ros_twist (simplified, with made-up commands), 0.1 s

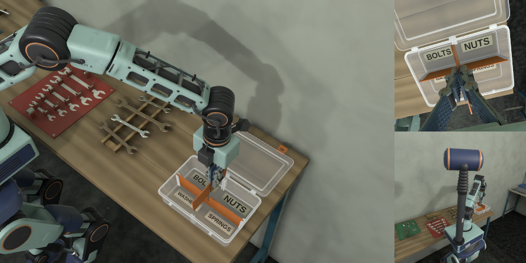R 334 -529 913, -1 0 -100, 1 -100 0, 1. Base. Camera -140 -866 1851, 48 40 -79, 64 -77 0

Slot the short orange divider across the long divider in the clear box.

twist: {linear: {x: -0.004, y: -0.003, z: -0.025}, angular: {x: 0.00, y: 0.00, z: 0.00}}
gripper: {position: 0.000}
cmd_vel: {linear: {x: 0.000, y: 0.000}, angular: {z: 0.00}}
